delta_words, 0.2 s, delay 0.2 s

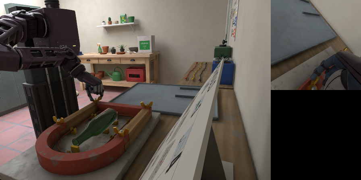R -180 237 699, 1 100 0, 100 -1 -8, 7, tips -6 26 101, 17 56 105, 5 37 60, -8 34 53, -18 33 49. Base. Camera 321, -2 29 96, 100 6 0

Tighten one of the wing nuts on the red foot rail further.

R near 1 tipaway 0 open 4t518496504i495500499m500500500l500500500 B500500500
